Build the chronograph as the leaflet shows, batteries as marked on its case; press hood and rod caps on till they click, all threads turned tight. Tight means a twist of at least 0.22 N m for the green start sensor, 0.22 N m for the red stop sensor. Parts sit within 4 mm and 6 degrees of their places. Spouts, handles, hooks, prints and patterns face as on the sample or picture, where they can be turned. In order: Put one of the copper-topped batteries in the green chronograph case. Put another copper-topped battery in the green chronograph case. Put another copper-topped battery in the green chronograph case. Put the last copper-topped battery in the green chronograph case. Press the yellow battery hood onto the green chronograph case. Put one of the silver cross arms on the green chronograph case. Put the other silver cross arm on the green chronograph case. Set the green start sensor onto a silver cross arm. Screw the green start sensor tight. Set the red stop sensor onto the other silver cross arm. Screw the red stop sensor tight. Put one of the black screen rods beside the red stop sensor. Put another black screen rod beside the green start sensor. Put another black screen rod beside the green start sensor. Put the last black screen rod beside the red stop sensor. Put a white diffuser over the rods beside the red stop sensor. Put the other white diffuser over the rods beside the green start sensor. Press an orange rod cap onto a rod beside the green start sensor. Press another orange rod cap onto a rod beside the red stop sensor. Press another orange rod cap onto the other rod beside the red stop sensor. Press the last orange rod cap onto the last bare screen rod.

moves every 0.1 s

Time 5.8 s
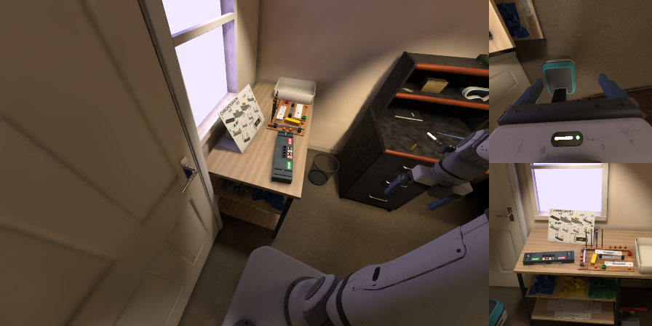C549 R634620314500600500590500456110e570517263 E525549

hold
B501500498
B505500492
B511500482
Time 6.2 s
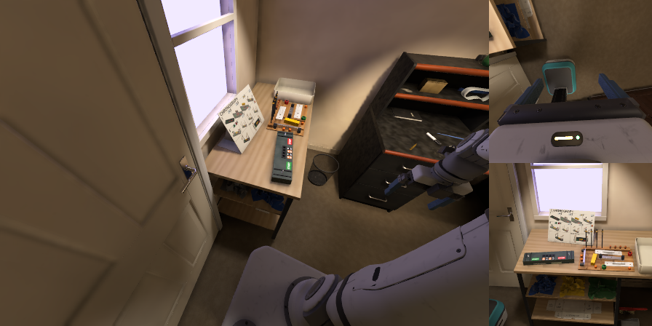C549 R634620314500600500590500456110e570517263 E525549

B516500469
B521499457
R500500499 B527499446
B531498437
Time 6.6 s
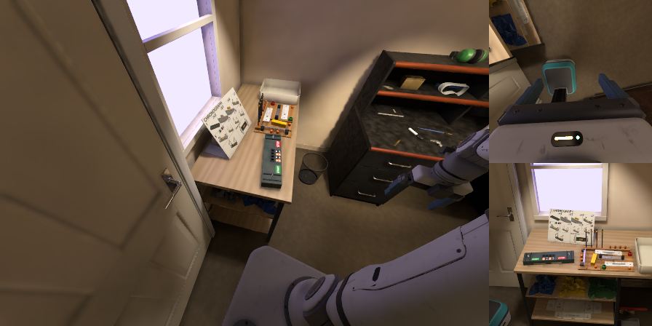C549 R634620313500600500590500456110e569517262 E525549

R502501500 B535497427
B540496418
B544494411
R502501501 B546494405
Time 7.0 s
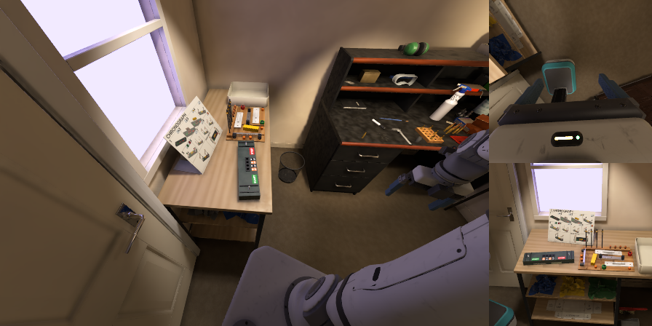C549 R634620313500600500590500456110e568517261 E525549

B548493400
B552488400
B553489404
B549493409
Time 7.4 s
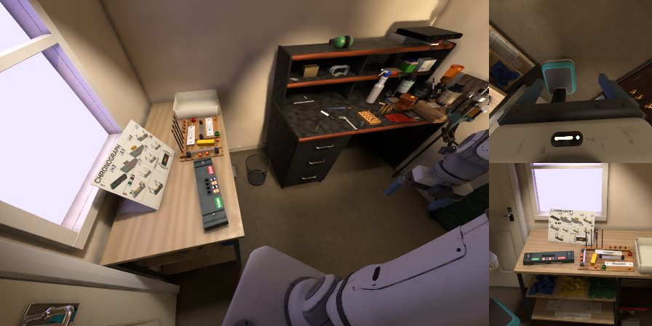C549 R634621313500600500590500456110e567517261 E525549

B552487415
B554483424
B550487423
B549485422
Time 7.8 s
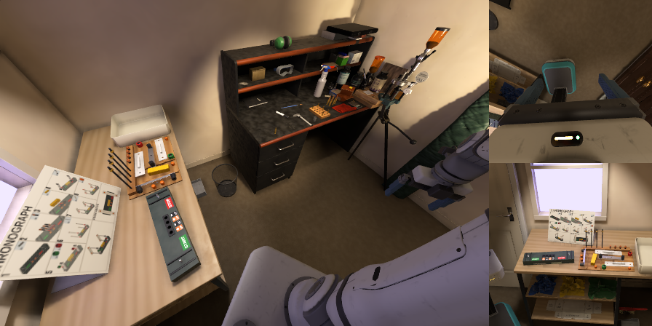C549 R635619313500600500590500456110e570517262 E525549

B550480434
B546480431
B540482432
B538477445
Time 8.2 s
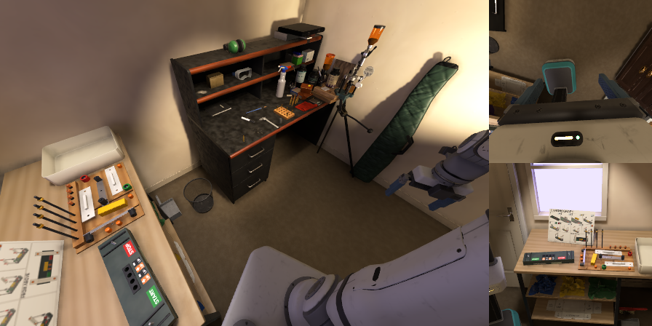C549 R635619313500600500590500456110e572516263 E525549

B534475453
B528476454
B524474463
B519471477
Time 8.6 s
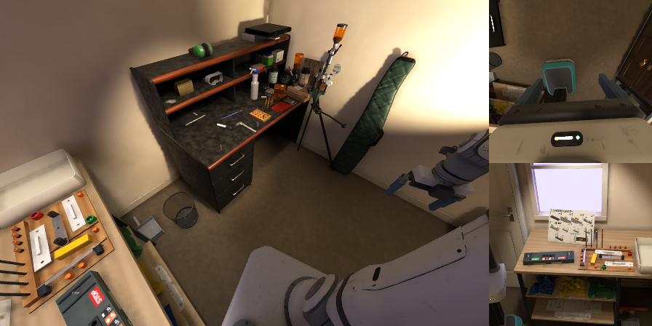C549 R635620313500600500590500456110e570516262 E525549

R503502501 B513471483
B507471492
B502469505
R500500500 B499469512
